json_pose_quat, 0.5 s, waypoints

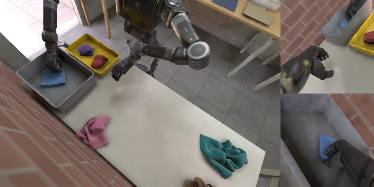R 562 -269 43, -3 -1 -100, 90 44 -3, 15, tips 15 32 124, 21 62 125, 4 61 125, -13 61 122, -28 63 109. L 374 139 148, 14 -6 -99, -91 38 -15, 50, tips 15 -14 124, 21 -79 125, 4 -79 125, -13 -80 122, -27 -82 110. Base. Camera 709 492 892, -38 -20 -90, -60 80 7
{"right": {"position": [0.562, -0.269, 0.043], "rotation": [0.009, -0.529, -0.849, 0.014], "gripper": 0.015, "thumb": [0.015, 0.032, 0.124], "index": [0.021, 0.062, 0.125], "middle": [0.004, 0.061, 0.125], "ring": [-0.013, 0.061, 0.122], "little": [-0.028, 0.063, 0.109]}, "left": {"position": [0.374, 0.139, 0.148], "rotation": [0.040, -0.553, 0.830, -0.063], "gripper": 0.050, "thumb": [0.015, -0.014, 0.124], "index": [0.021, -0.079, 0.125], "middle": [0.004, -0.079, 0.125], "ring": [-0.013, -0.080, 0.122], "little": [-0.027, -0.082, 0.110]}, "base": [0.000, 0.000, 0.000]}

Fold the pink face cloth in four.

{"right": {"position": [0.558, -0.272, 0.043], "rotation": [0.014, -0.528, -0.849, 0.022], "gripper": 0.029, "thumb": [0.015, 0.024, 0.124], "index": [0.021, 0.069, 0.125], "middle": [0.004, 0.070, 0.125], "ring": [-0.013, 0.070, 0.122], "little": [-0.028, 0.071, 0.109]}, "base": [0.000, -0.001, 0.000]}
